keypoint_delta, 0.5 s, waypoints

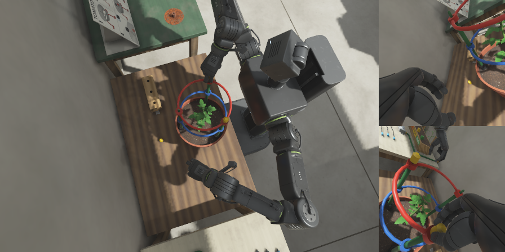R 86 788 397, -1 100 0, -55 0 -84, 11, tips 13 28 104, 20 49 104, 5 54 104, -8 36 47, -18 35 43. L 30 845 39, 0 100 1, 84 0 -54, 32, tips 13 -17 104, 20 -62 106, 5 -61 105, -8 -34 56, -18 -33 50. Base. Camera 1267, -1 97 24, 100 1 0

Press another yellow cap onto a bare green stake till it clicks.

R498490499495501493507501512t503525489i498489495m499487495r500500500l500500500 L499500500500500500500500500t500500500m499500500r500500499l501500499
